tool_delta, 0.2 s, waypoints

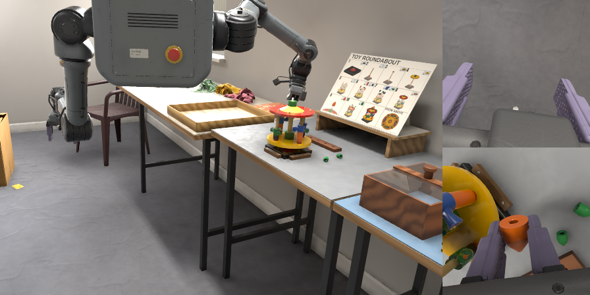R 297 392 1580, -21 92 -32, 5 34 94, 28. L -675 546 1638, -13 97 20, 99 11 8, 94. Base. Camera 1300, 1 32 95, 100 -4 0

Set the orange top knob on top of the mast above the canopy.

R490479464520493528472 L500500500 B500499500
